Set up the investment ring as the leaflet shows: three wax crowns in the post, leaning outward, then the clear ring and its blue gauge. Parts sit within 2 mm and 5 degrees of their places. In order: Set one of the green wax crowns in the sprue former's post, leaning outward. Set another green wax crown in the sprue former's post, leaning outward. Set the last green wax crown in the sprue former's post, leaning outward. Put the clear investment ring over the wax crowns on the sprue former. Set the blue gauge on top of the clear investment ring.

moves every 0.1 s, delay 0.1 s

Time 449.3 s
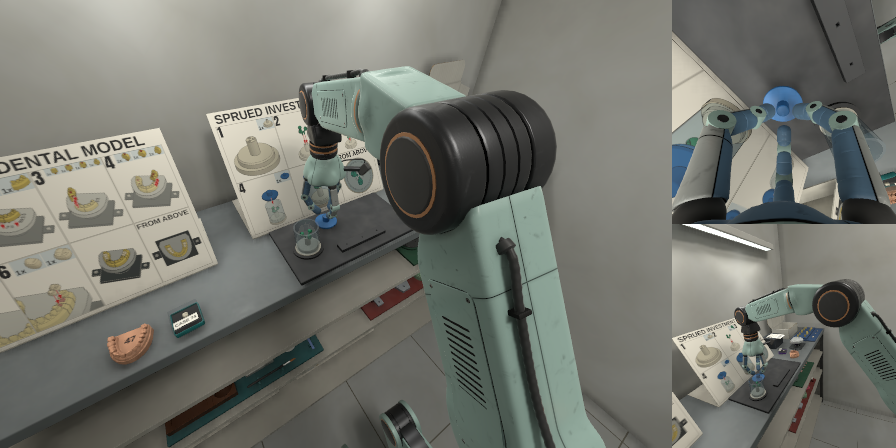C542 R494601378500600500446500416025t500479646i518510646m483510646e525527298

R500506501
R500512501
R500512501
R500509500
R500506500
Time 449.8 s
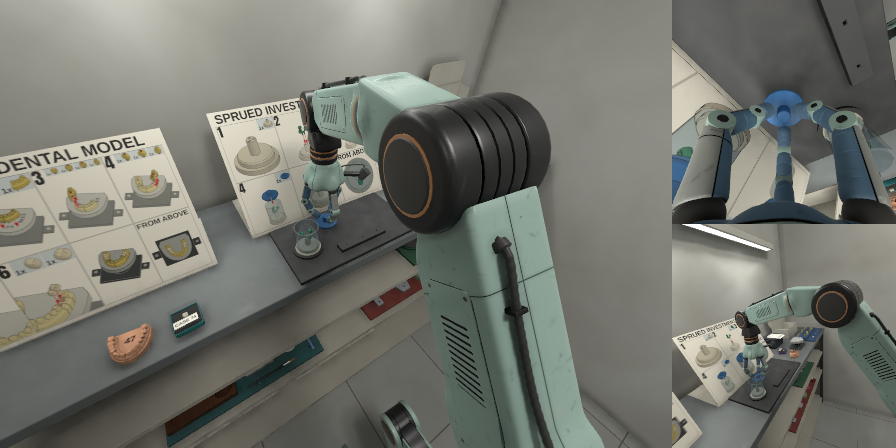C542 R494606378500600499446500416027t500478647i519510647m481511647e525528299

hold
hold
Rt500505500i496498500m505497500
hold
Rt500505500i496498500m505497500
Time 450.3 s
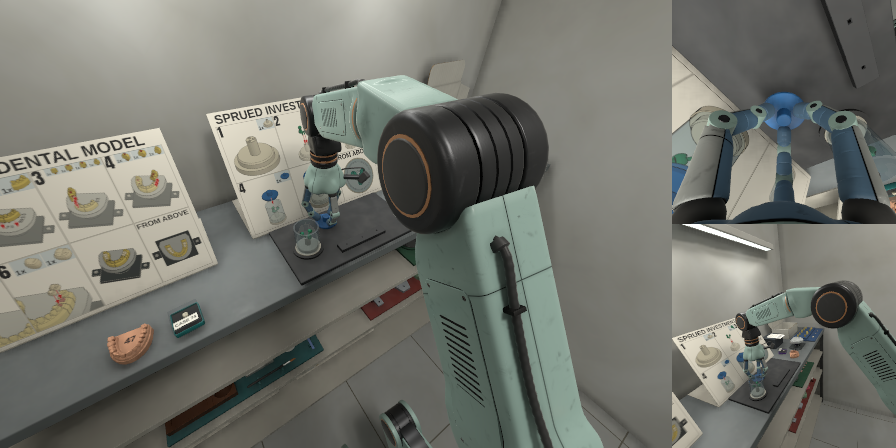C542 R494607379500600500446500416021t500482647i516509647m484509647e525528299

Rt500505500i495498500m505497500
Rt500505500i496498500m505497500
Rt500503500i495497500m503498500
Rt500502498i497498498m504497497
Rt500506497i493496496m508495495
Rt500509495i489494493m512493492
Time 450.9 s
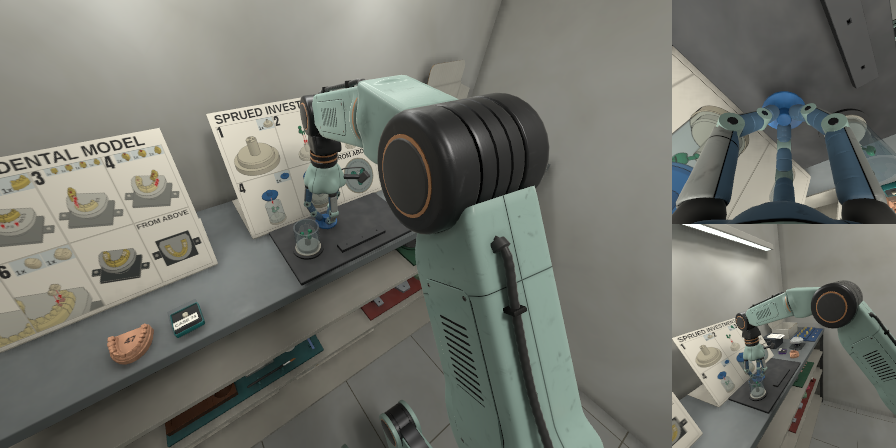C542 R494606379500600500446500416014t500485647i513508648m487508648e525528299

hold
Rm511494494
Ri490494494
hold
hold
